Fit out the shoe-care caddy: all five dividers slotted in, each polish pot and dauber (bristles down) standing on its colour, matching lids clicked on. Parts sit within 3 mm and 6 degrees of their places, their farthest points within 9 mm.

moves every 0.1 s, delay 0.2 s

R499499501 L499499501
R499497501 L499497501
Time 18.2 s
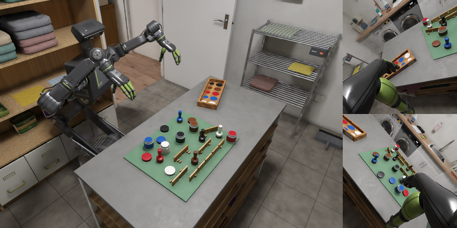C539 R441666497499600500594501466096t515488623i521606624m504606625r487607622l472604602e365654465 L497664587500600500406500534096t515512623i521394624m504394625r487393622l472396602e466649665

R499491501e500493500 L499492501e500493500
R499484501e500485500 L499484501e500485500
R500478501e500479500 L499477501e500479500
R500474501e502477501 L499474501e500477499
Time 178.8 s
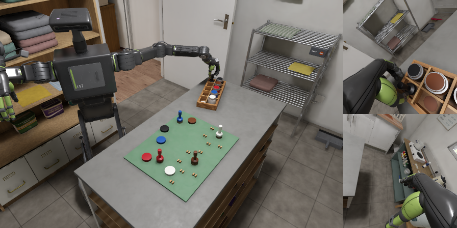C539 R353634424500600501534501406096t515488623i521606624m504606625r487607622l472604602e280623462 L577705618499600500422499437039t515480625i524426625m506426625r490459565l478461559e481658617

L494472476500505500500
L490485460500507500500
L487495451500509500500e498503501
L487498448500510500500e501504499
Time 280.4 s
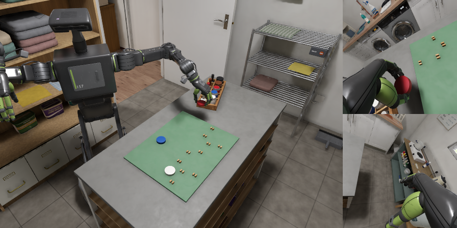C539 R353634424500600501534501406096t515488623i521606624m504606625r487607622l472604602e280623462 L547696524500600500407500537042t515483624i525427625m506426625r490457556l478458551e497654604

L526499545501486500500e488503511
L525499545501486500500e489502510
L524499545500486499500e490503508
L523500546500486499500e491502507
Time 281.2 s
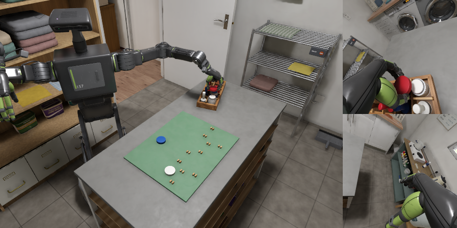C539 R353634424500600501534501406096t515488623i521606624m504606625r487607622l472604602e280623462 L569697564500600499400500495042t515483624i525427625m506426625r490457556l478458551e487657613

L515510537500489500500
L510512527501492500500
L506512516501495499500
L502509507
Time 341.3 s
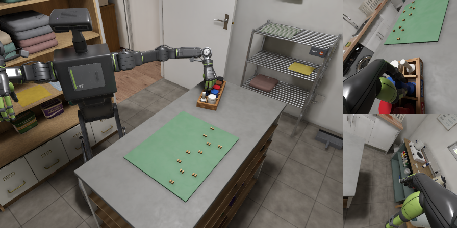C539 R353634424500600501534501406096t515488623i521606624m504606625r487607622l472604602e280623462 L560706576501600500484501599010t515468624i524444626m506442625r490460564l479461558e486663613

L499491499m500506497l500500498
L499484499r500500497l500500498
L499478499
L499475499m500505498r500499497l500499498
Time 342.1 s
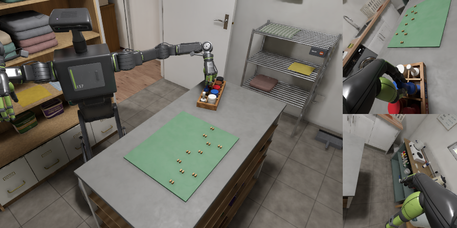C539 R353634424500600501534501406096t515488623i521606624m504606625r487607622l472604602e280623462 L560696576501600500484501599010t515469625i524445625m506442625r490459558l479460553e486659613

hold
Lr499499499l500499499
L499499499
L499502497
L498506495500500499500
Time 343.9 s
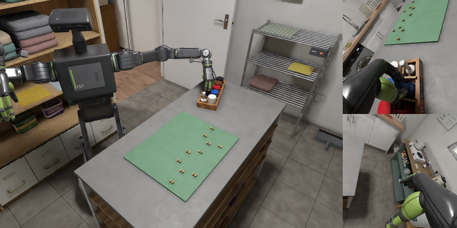C539 R353634424500600501534501406096t515488623i521606624m504606625r487607622l472604602e280623462 L559707575502600499484501599009t516468624i524445626m506443625r490457556l478458551e485663613

L499498499t500504500i500497500m500497500
Lt500505500i500495500m500495500
Lt499516500i499479500m500482500r500502503l500502503
L499496499t499525500i500472500m500474500r500501503l500501503
L499490499t500533500i499466501m500469501r500502507l500501504
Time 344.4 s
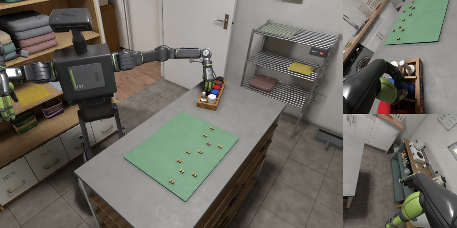C539 R353634424500600501534501406096t515488623i521606624m504606625r487607622l472604602e280623462 L559706575502600500484501599016t516472624i524442625m506440625r490457556l478458551e485663613

L500483499t500522500i500475500m500472500r500501504l501501502
L502472501t500514499l501502504
L505462504501498500500i500492499r500500502
L511457511500491500500r500500502l501501503
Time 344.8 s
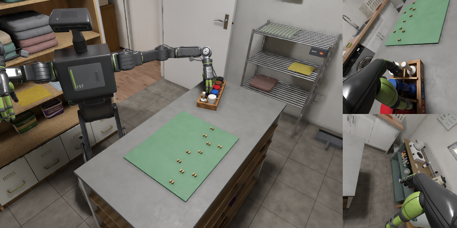C539 R353634424500600501534501406096t515488623i521606624m504606625r487607622l472604602e280623462 L559703575502600499484501599083t515504625i524406626m506407626r490459562l478459555e485662613

L518456518500484501500r500500502
L523463523500483501500i500499500r500500502l500500502
L524472524500484500500r500500502
L521481521500487500500
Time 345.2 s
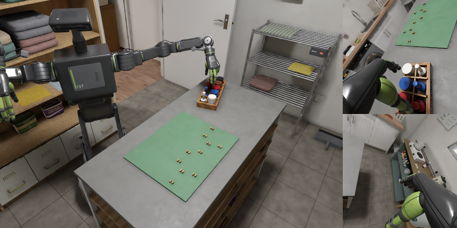C539 R353634424500600501534501406096t515488623i521606624m504606625r487607622l472604602e280623462 L564685580501600500472501596096t515508624i524398625m507398625r490460564l479461558e488654612

L516488516500491500500
L510493509501495500500
L505496504501497500500
L501497502
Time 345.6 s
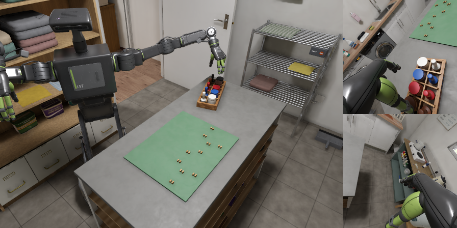C539 R353634424500600501534501406096t515488623i521606624m504606625r487607622l472604602e280623462 L574677589500600499454501589096t515509624i524397625m507398625r490460566l478461560e494648608

hold
hold
hold
hold
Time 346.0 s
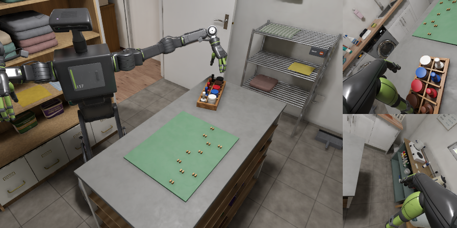C539 R353634424500600501534501406096t515488623i521606624m504606625r487607622l472604602e279623462 L575676590500600500451500587096t515509624i524398625m507398625r490460566l478461560e495646607

hold
L499499499
hold
hold
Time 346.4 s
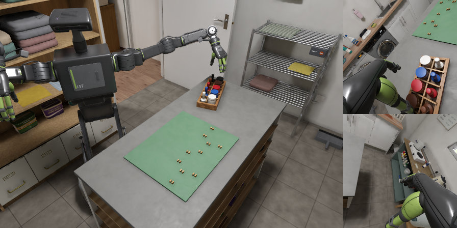C539 R353634424500600501534501406096t515488623i521606624m504606625r487607622l472604602e279623462 L575676590500600500452500587096t515509624i524397625m507398625r490460566l478461560e495647607

hold
hold
hold
hold
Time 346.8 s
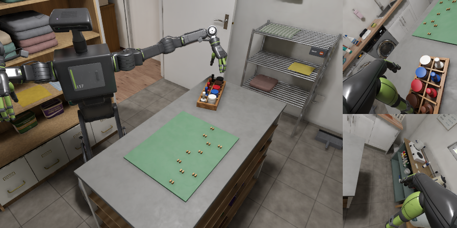C539 R353634424500600501534501406096t515488623i521606624m504606625r487607622l472604602e280623462 L575676590500600500452500587096t515509624i524398625m507398625r490460566l478461560e495647607

done
